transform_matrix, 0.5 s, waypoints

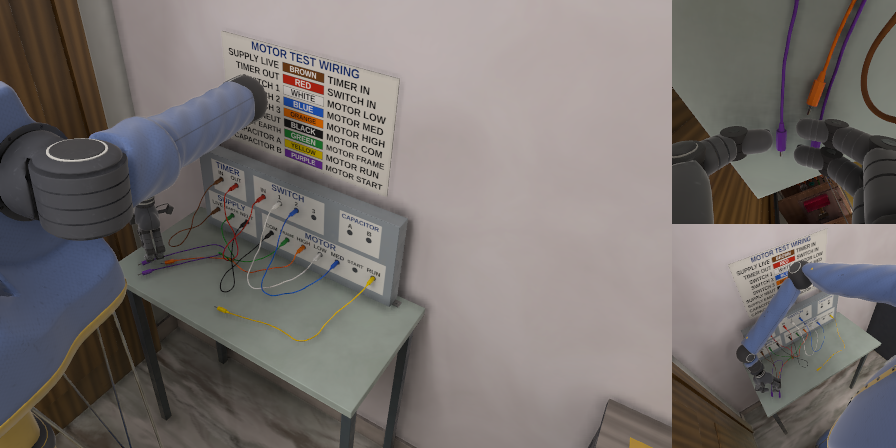R 568 174 28, -16 -5 -99, -55 -83 13, 22, tips 0 -23 159, 15 21 160, -15 22 160. Camera -417 -861 1178, 73 30 -61, 40 -91 3
matrix: 0.822 -0.546 -0.163 0.568 -0.560 -0.827 -0.051 0.174 -0.107 0.133 -0.985 0.028; gripper: 0.022; thumb: 0.000 -0.023 0.159; index: 0.015 0.021 0.160; middle: -0.015 0.022 0.160

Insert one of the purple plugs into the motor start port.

matrix: 0.805 -0.578 -0.135 0.567 -0.585 -0.811 -0.012 0.175 -0.102 0.089 -0.991 0.004; index: 0.015 0.022 0.160; middle: -0.015 0.021 0.160
